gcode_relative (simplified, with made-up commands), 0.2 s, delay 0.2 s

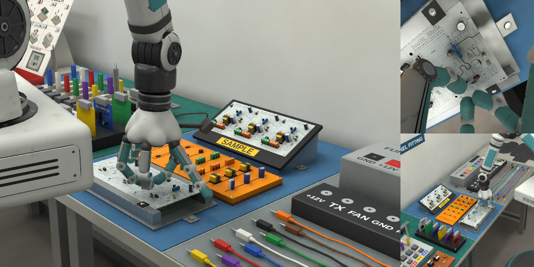R 391 207 33, -7 -1 -100, -98 -21 7, 12, tips 0 -14 133, 111 -36 131, 8 11 133, -8 12 133, -111 -36 131. Base. Camera -56 -691 488, 50 80 -33, 85 -52 1

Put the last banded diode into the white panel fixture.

G91 G1 X10.0 Y16.7 Z1.2 A-0.1 B0.0 C-11.2 S24.2
